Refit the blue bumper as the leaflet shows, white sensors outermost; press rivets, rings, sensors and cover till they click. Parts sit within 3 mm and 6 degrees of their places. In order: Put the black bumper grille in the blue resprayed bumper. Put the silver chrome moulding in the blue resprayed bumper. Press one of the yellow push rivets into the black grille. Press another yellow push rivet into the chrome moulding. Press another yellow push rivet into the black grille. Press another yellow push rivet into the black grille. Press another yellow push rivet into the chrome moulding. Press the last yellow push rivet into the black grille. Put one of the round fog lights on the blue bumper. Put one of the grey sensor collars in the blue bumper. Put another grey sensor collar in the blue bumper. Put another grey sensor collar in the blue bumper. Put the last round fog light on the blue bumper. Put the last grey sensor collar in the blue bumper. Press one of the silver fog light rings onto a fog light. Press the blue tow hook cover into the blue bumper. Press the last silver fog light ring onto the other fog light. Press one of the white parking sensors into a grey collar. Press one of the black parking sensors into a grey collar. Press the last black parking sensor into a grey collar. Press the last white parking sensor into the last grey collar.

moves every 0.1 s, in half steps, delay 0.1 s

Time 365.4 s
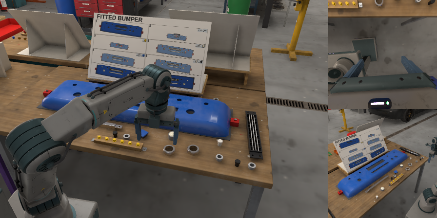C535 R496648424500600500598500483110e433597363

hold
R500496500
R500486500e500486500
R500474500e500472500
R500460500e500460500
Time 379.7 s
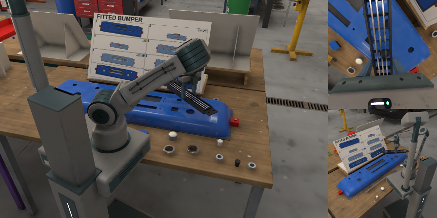C535 R533680545500600500582500558056e525589464

R394496537500474500500
R395496535500474500500
R395498535499476502500
R397500536501476503500
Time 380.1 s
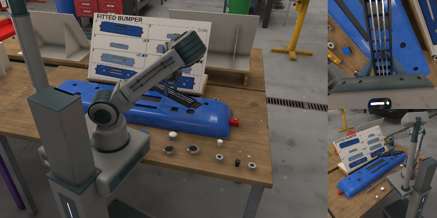C535 R508679553500600499568501573056e522586473

R395500535502474501500
R395500535500474500500
R395504535500474500500
R397506536500474500500
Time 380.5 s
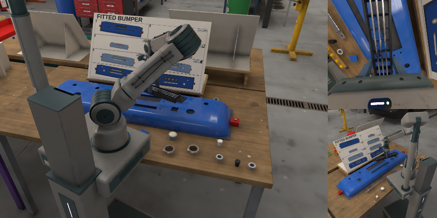C535 R486679561499600499553501585056e519585486

R398506534501476503500
R401508533501476503500
R409510531500478500500
R421510526500482500500
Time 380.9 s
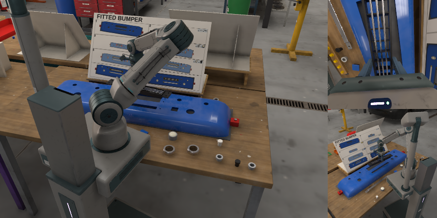C535 R465681568499600499537501593056e514587503

R437508522502484501500
R454510516502488501500
R472508509500492500500
R481508505
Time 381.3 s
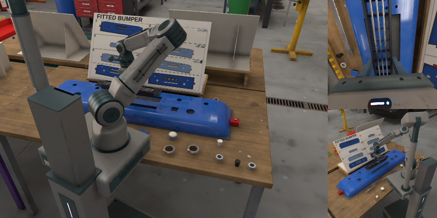C535 R454683572499600500528501596056e508589514

R492504502500498500500
hold
hold
hold
hold
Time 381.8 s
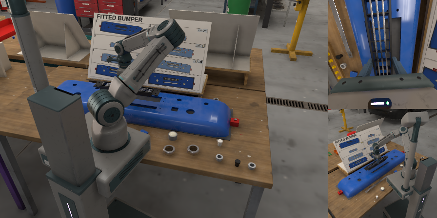C535 R451685573499600499526501597056e507590517

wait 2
R508506507502500501500
R516514516504498500500
R530524528506498501500
R537532537509500500500
R538534538509500500500
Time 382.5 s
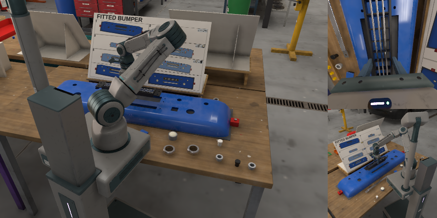C535 R454687576499600502525499597056e509592517

R532530529507500499500
R518522517
R506516506
hold
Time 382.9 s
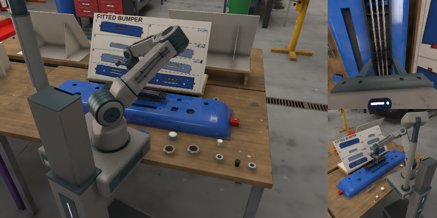C535 R461694582498600506525494597056e512597518

R498502499
hold
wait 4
R501502498
R503506499501498498500
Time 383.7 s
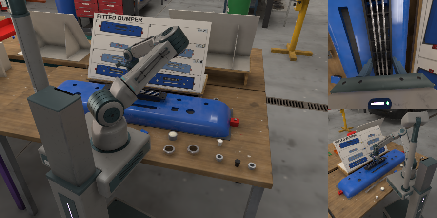C535 R461695583499600506526494597056e511597519

R503510499
R500510500
R500510500
R500510500
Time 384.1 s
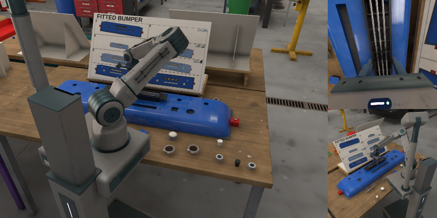C535 R461697582499600507525494597056e511598520

R504508498
R508502498
R508500498500500500500
R505502498499502497500
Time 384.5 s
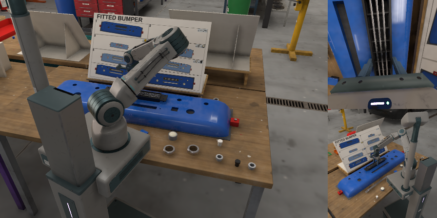C535 R462699582500600507525493597056e512599520

R504504498
R501502494
R500502491498500499500
R500502496495500502500
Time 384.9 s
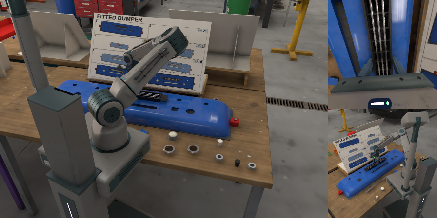C535 R462699582501600507525493597056e511599520

R498506499490500501500
R500508500490498501500
R499510502495498502500
R500508500
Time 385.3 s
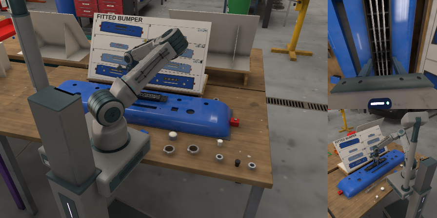C535 R462701582500600502525498597056e511601522

R500506500
R500502500500500500500
hold
hold
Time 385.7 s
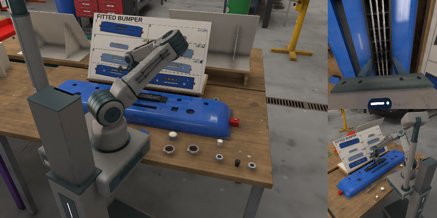C535 R462702582499600501525500597056e512602523

R500502500501500498513
hold
hold
hold
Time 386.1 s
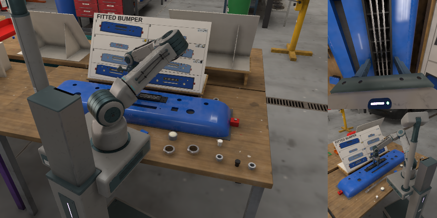C535 R462702582500600501525499597069e511602523

R501496498500500500500
R500488500
R493478501
R476472502500502500500
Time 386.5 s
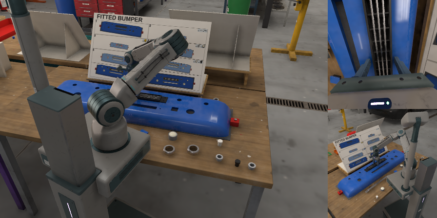C535 R462701582500600501525499597069e511601522

R455468507500504500500
R437462510500504500500
R430458511500504500500
R434464507500504500500
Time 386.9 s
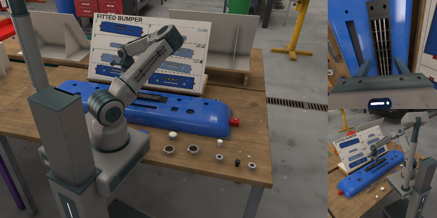C535 R451693583500600501527499596069e507598525

R449472505500504500500
R468482505500504500500
R482490504
R493496501
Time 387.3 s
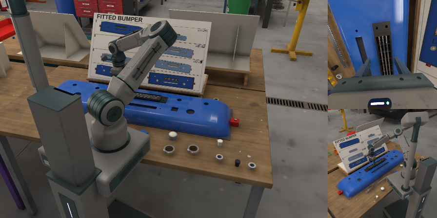C535 R442688585500600501530499595069e500595529

R498498499
hold
R500500500
B498500501
B488500504
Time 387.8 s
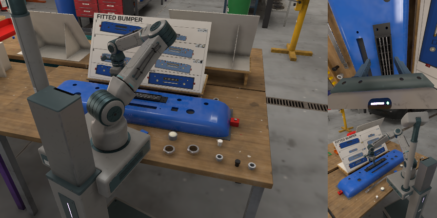C535 R441688585500600501530499595069e500595529

B473500509
B458499514
B447499518
B442499520
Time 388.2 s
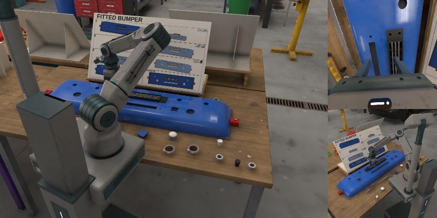C535 R431688574500600501527499596069e493595522

B441499519
B446499518
B456499515
B469500510
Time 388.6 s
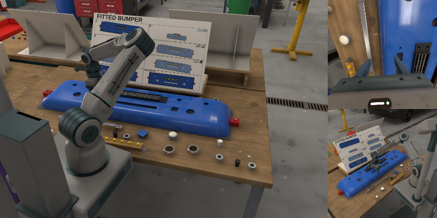C535 R413688552500600501522499598069e478595504

B485500504
hold
hold
hold
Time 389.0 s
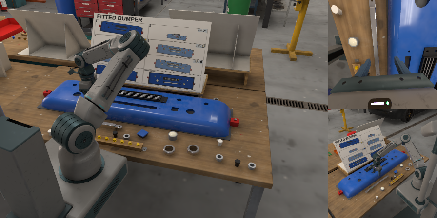C535 R409688546500600501521499598069e473595497

hold
hold
hold
hold
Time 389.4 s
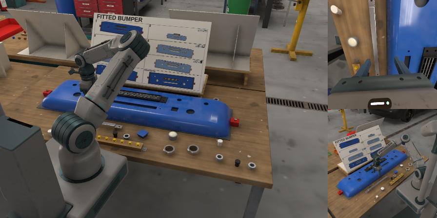C535 R410688547500600501521499598069e473595497

R500496500
R502490501502502501500
R504482500505504503500
R505472498507508504500
